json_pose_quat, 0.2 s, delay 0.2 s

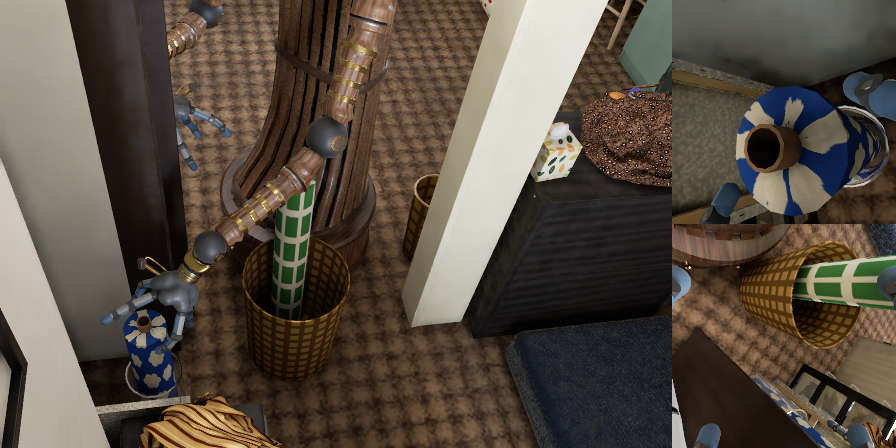R 419 -111 727, -11 56 -82, 73 60 31, 195, tips 0 -110 179, 109 0 179, 0 109 179, -109 0 179. L 901 152 606, 65 -22 -72, -32 -95 0, 135, tips 0 78 179, 146 0 157, 0 -76 179, -145 0 158. Camera 1477 952 2163, -58 -30 -76, -57 82 10
{"right": {"position": [0.419, -0.111, 0.727], "rotation": [0.168, -0.369, -0.880, -0.248], "gripper": 0.195, "thumb": [0.000, -0.110, 0.179], "index": [0.109, 0.000, 0.179], "middle": [0.000, 0.109, 0.179], "ring": [-0.109, 0.000, 0.179]}, "left": {"position": [0.901, 0.152, 0.606], "rotation": [0.060, 0.916, -0.153, 0.366], "gripper": 0.135, "thumb": [0.000, 0.078, 0.179], "index": [0.146, 0.000, 0.157], "middle": [0.000, -0.076, 0.179], "ring": [-0.145, 0.000, 0.158]}}

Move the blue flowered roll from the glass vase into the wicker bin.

{"left": {"position": [0.903, 0.151, 0.554], "rotation": [0.059, 0.916, -0.153, 0.366], "gripper": 0.122, "thumb": [0.000, 0.073, 0.179], "index": [0.147, 0.000, 0.157], "middle": [0.000, -0.068, 0.179]}}
